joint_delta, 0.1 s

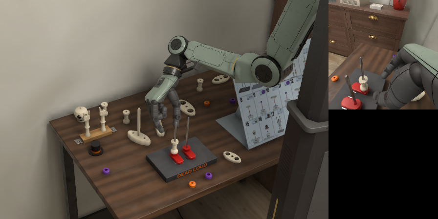R joints -35 8 77 44 -96 -60, 281 331 113, -46 -13 -88, -26 97 0, 20, tips 19 29 148, 20 85 150, 8 52 88, -14 48 78. Torso joints 775. Base. Camera -1049 776 1216, 76 -25 -60, -28 -96 3

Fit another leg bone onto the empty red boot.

R530482546497532547499t500500500i500499500m500500501r500500501 B500500500
